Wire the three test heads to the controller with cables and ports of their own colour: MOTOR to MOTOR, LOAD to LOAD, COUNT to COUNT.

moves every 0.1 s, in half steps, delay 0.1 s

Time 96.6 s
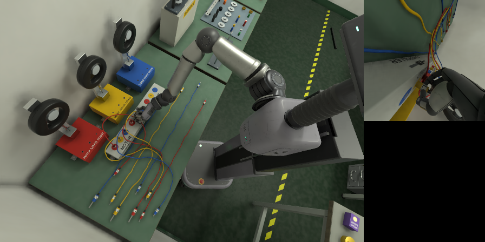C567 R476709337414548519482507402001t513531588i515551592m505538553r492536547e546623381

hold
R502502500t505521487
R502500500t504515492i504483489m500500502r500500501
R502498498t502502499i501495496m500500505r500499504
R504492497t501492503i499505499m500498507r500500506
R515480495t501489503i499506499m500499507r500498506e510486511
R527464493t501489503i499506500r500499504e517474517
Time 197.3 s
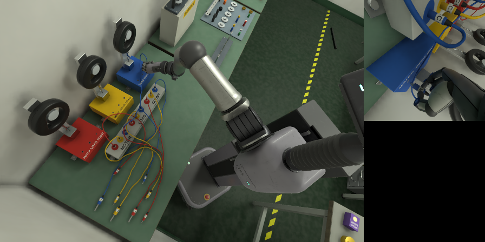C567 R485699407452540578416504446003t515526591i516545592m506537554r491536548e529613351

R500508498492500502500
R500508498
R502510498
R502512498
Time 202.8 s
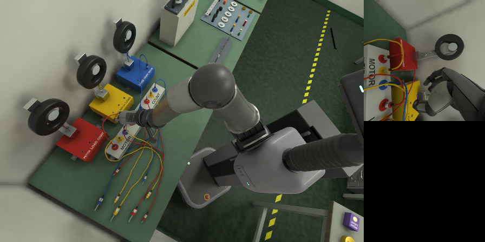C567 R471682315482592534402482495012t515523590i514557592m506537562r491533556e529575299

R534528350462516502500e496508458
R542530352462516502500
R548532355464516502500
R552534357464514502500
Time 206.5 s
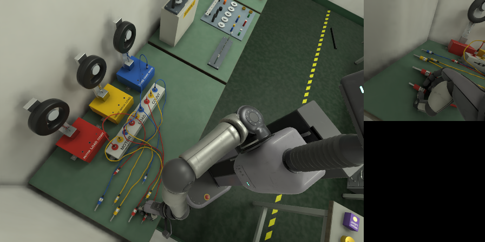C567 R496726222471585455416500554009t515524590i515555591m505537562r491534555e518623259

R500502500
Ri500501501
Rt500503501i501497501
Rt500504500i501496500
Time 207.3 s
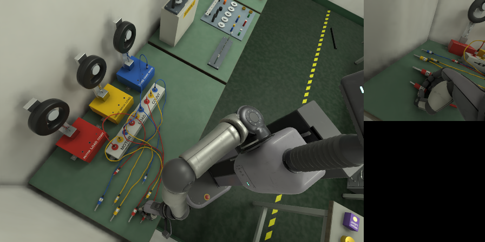C567 R496726222471585455416500554003t515528590i515549592m505537562r491534555e518623259

Rt500499500i500499500
Rt500503499i501496498m500500499r500500499
Rt501507497i502493496m500500497r500500497
Rt501509496i502491495
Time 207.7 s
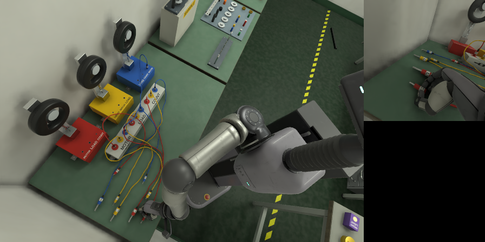C567 R496726222471585455416500554001t515528590i516547592m505537562r491534555e518623259

Ri501493496m500500497r500500498
Rt500505498i499495498m500500497r500500498
Rt500504498i499496498r500500498
R502496500t500504499m500500497r500500498
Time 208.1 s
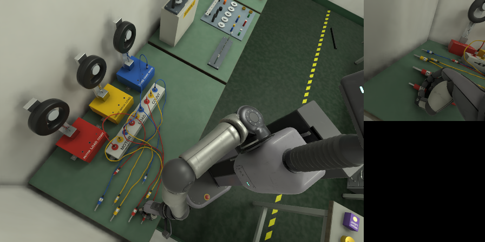C567 R496726222471585455416500554000t515529590i516546592m505537558r491534552e518623259

R502478502t500505498i501495497r500500498
R500454502502500500500t500504499i501496498m500500498r500501498
R496422506512496498500m500501498
R490400514522492496500r500501499
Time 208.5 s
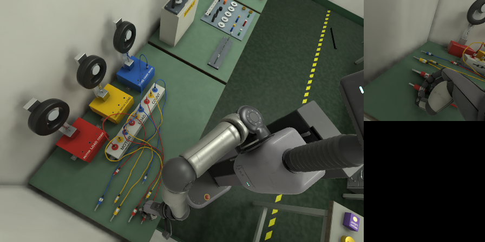C567 R496722222471585456416499554000t514529590i516546592m505537555r491535549e518621259

R484386524534490494500
R478384536542488494500
R473396548548488495500
R469410558552490495500
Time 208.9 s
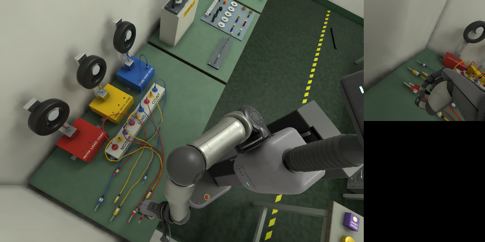C567 R493706226476592470413493548001t514529590i516546592m505538554r491535548e520605263

R465428568552492495500
R463440572554494495500
R461446576554494497500
R461450578554494497500t501505498
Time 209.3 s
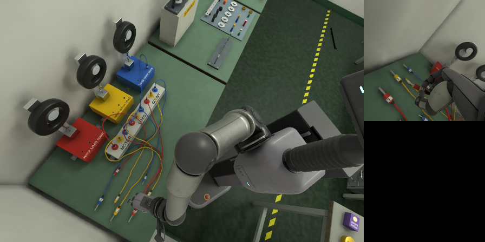C567 R487695238479598495410483541001t514529590i516546592m505538554r491535548e523593268

R461452578554494497500i501495497r500500499
R461454580554494497500i500495498
R457456582554494495500i501495497r500501499
R453456583554492495500i501495498
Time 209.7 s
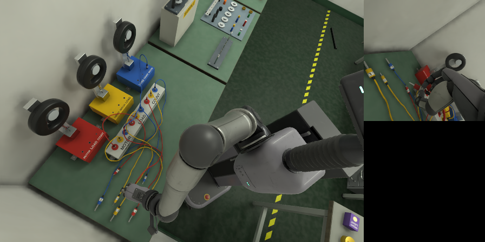C567 R481687250481595522409474531001t514529590i516546592m505538554r491536548e525588271

R449458587552490493500t501504498i501496498
R443460589552488493500t501505498i500495498
R437464593552486491500t501506497i501494496m500500499
R431466597550486489500t501507497i501493496
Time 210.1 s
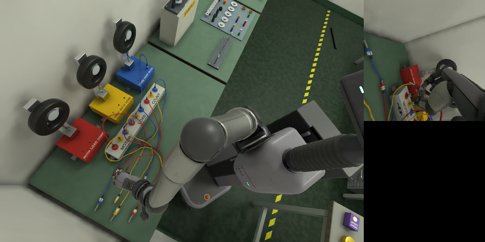C567 R473681265482586547406471519001t515529590i516546592m505538554r491536547e525586274

R423470601550484487500t501508496
R415474607546482485500i501492495
R407478609544478481500t501509496
R401482611542478478500
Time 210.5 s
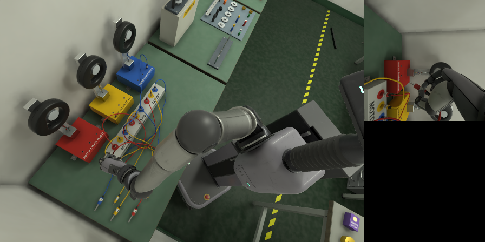C567 R461676281483573566403475503000t515529590i516546592m505538553r491536547e523586278

R397484611540476476500
R399486611540476476500
R411490603538478480500
R427494589534482484500
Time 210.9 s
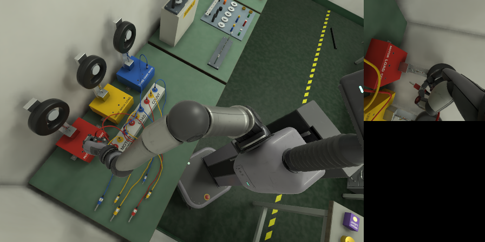C567 R445674299483560578402488487000t515529590i516546592m505538553r491536547e519589285

R449496565528488490500
R467496544520492494500
R484496524t500506497i501494496
Rt500503498i501496498
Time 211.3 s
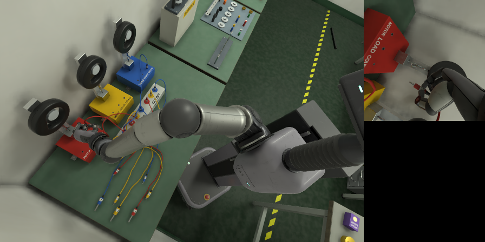C567 R436673309481549585402497479000t515529590i516546592m505538553r491536547e515593288

hold
Rm500500501
R502498500r500499501
hold
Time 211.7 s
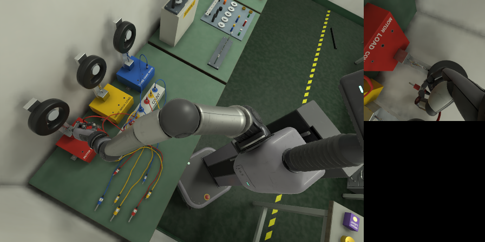C567 R435673310480548586402497479001t515528590i516546592m505538553r491536547e515594288

hold
R502520500
R502542498
R502564498
R502576498500498500500
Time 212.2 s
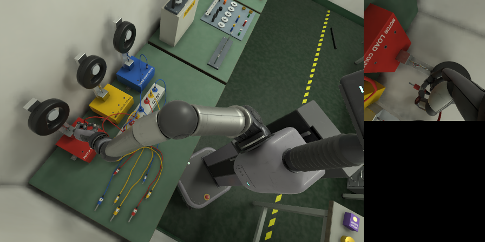C567 R435676310480548586402497479001t515528590i516546592m505538554r491535548e514596288

R504582498
R504582500
R504574500
R504564500
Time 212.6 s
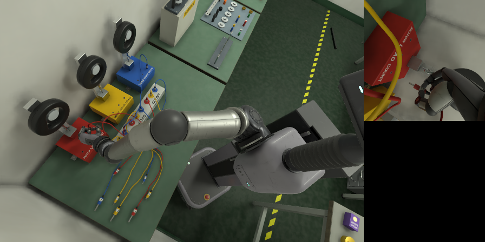C567 R435689310480548586402497478001t515528590i516546592m505538554r491535548e510604286

R504552500
R502540498
hold
R502512498
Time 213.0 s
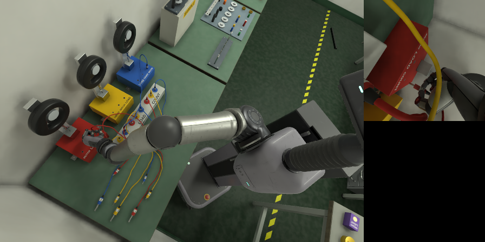C567 R435698310480548586402497478001t515528590i516546592m505538554r491535548e508612285

hold
hold
hold
R504500500496500500500
R504504500494500500500
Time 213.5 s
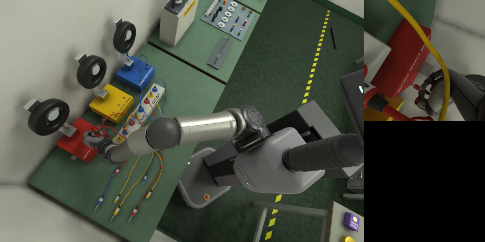C567 R435699310479548585402497478001t515528590i516546592m505538554r491535548e508614285

R504508500
R502510500
hold
R502504500
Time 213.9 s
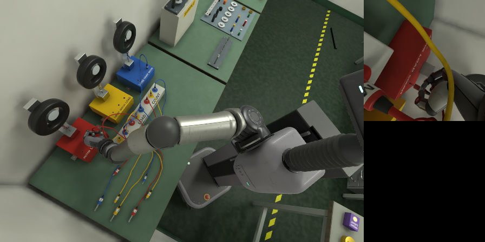C567 R435700310479550584402497478001t514528590i516546592m505538554r491535548e507614285

hold
Rt502505499i501495497
Rt502506498i501494496r500501499
Rt502507498i501493496m500500499
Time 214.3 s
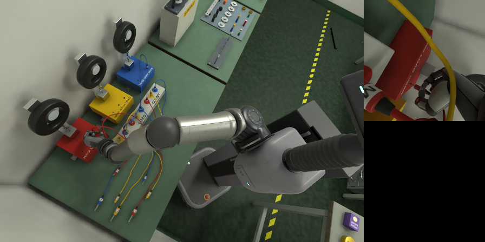C567 R435700310479550584402497478001t514529590i516546592m505538554r491535548e507614285

Rt502509496i502491494
R502504500t503514493i503487491
R504508500t503517491i504485489
Ri504484489
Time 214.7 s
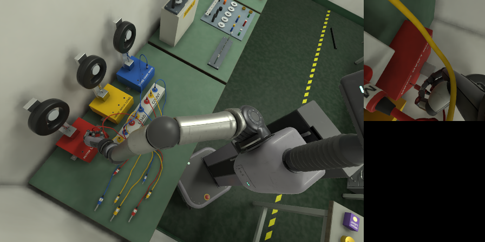C567 R436700310479550584402497478000t514529590i516546591m506538553r491536547e507615285

hold
R502508498i504484488
hold
hold
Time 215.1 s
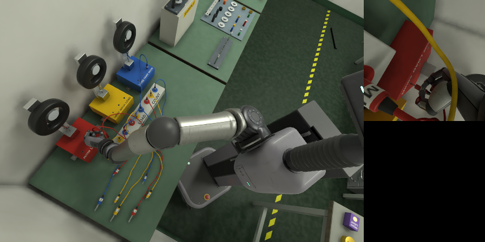C567 R436701310479550584402496478000t514529590i516546592m506538553r491536547e507615285

hold
hold
hold
R502500502500500500500
R502496502500500502500
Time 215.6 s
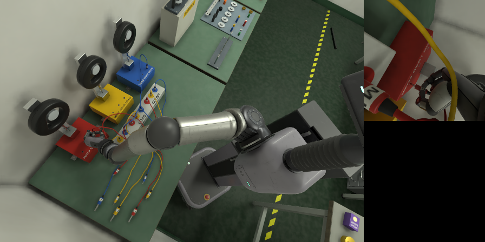C567 R436701310479550584402496478000t513529590i516546592m506538553r491536547e507615285

R500494502
hold
R502496500
Rt503513493i503487491r500500499
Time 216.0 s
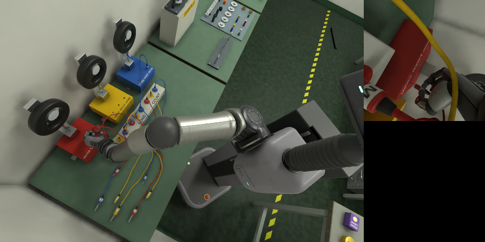C567 R435701311479550584403496478000t515529590i516546592m506538553r491536547e507615285

Rt502508496i502491494m500500499
Rt502507497i502492495
hold
Rt501508497
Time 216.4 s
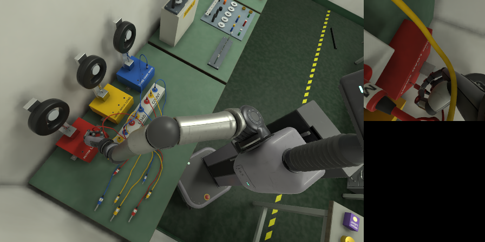C567 R436700311479550584403495478000t516529590i517546592m506538552r491536546e507614285

hold
Rt501509496i499490493m500500501
R504498500t501511494i499488491
R504496498504502498500t502512494i501487491
